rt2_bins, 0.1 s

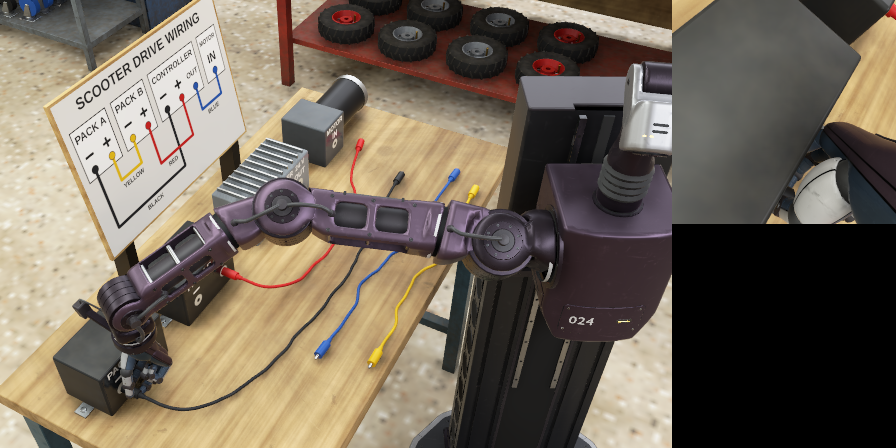R 154 -721 43, 47 -32 -82, -71 42 -57, 8, tips 8 32 102, 25 51 105, 5 55 106, -8 36 47, -19 35 43. Base. Camera 863 -373 1072, -73 -2 -68, -2 100 0

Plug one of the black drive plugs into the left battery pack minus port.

0 128 128 128 128 128 128 255 128 128 128 128 128 128 128 128 128 128 128 128 128 128 128 128 128 128
